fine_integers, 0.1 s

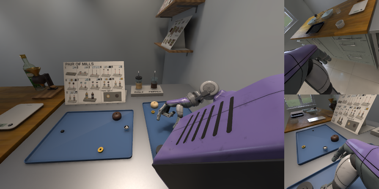R 265 -404 995, 1 64 -77, 100 -1 1, 44, tips 15 6 124, 15 87 125, 6 43 74, -10 41 66. L 328 498 1136, 0 0 -100, -100 0 0, 96, tips 15 12 123, 21 -106 124, 4 -106 125, -13 -107 122. Base. Head -52 31. Camera 141 -71 1342, 53 -67 -51, -78 -62 0
26462,-40375,99514,-18244,-18161,-6684,4396,1516,621,12422,1471,8695,12544,634,4340,7431,-1001,4051,6610,32783,49776,113606,22201,-22213,22,9600,1500,1197,12309,2112,-10565,12424,400,-10619,12530,-1256,-10690,12154,0,0,0,-8996,5389

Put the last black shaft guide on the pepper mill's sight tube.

24065,-37612,97922,-17482,-18625,-6423,4444,1512,628,12423,1474,8708,12544,635,4340,7440,-1000,4051,6619,32781,49781,113595,22199,-22213,23,9600,1500,1196,12309,2112,-10563,12425,399,-10616,12531,-1257,-10692,12153,2,2,3,-8980,5391
